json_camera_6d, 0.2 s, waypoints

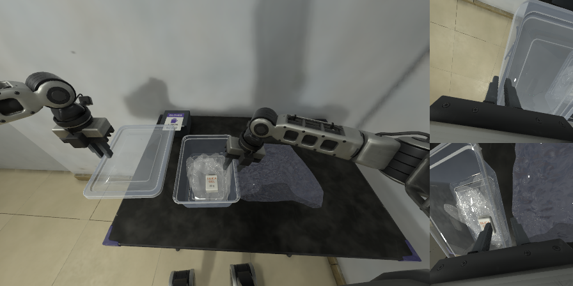R 61 83 540, -29 64 71, 96 18 23, 40. L -335 32 475, 0 67 74, 100 -2 2, 14. Base. Head -5 48. Camera 525, 0 -67 -74
{"right": {"position": [0.061, 0.083, 0.540], "rotation": [-0.019, -0.743, 0.668, 0.956, 0.183, 0.231], "gripper": 0.040}, "left": {"position": [-0.335, 0.032, 0.475], "rotation": [-0.027, -0.742, 0.670, 1.000, -0.018, 0.020], "gripper": 0.014}, "base": [0.000, 0.000, 0.000], "head": [-0.089, 0.836]}

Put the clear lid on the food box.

{"right": {"position": [0.066, 0.074, 0.530], "rotation": [-0.019, -0.743, 0.669, 0.956, 0.183, 0.230], "gripper": 0.040}, "left": {"position": [-0.298, 0.031, 0.476], "rotation": [-0.026, -0.742, 0.670, 1.000, -0.018, 0.019], "gripper": 0.000}, "base": [0.000, 0.000, -0.001], "head": [-0.090, 0.835]}
